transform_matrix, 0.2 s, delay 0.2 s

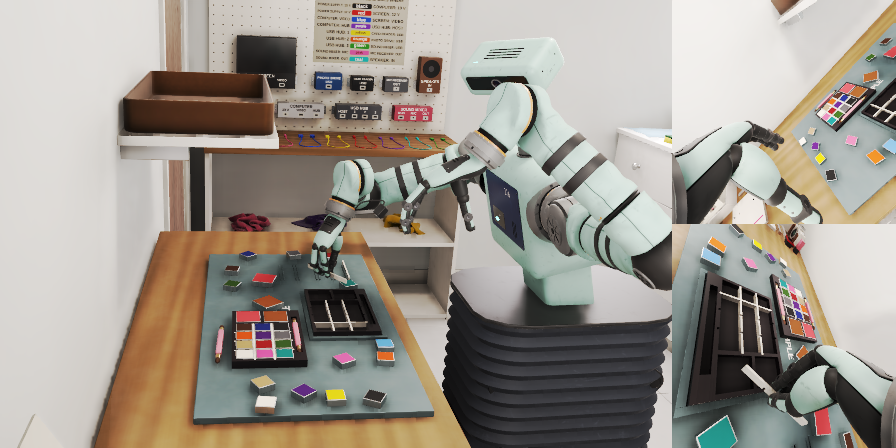R 507 2 66, -6 -13 -99, 74 66 -13, 1, tips 13 31 105, 18 44 106, 4 45 106. L 401 401 300, 0 0 -100, -100 0 0, 81, tips 13 10 103, 18 -89 104, 3 -90 105. Base. Camera 712 1386 626, -15 -94 -31, -99 14 5
right matrix: -0.666 0.743 -0.060 0.507 0.743 0.656 -0.132 0.002 -0.059 -0.133 -0.989 0.066; gripper: 0.001; thumb: 0.013 0.031 0.105; index: 0.018 0.044 0.106; middle: 0.004 0.045 0.106
left matrix: -0.001 -1.000 -0.002 0.401 -1.000 0.001 0.000 0.401 0.000 0.002 -1.000 0.300; gripper: 0.081; thumb: 0.013 0.010 0.103; index: 0.018 -0.089 0.104; middle: 0.003 -0.090 0.105
base: 0.000 0.000 0.000

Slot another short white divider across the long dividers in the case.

right matrix: -0.947 0.318 -0.036 0.501 0.318 0.924 -0.212 0.086 -0.034 -0.213 -0.977 0.066; gripper: 0.000; thumb: 0.013 0.034 0.104; index: 0.018 0.042 0.105; middle: 0.004 0.044 0.105
left matrix: -0.001 -1.000 -0.001 0.401 -1.000 0.001 0.000 0.401 0.000 0.001 -1.000 0.300
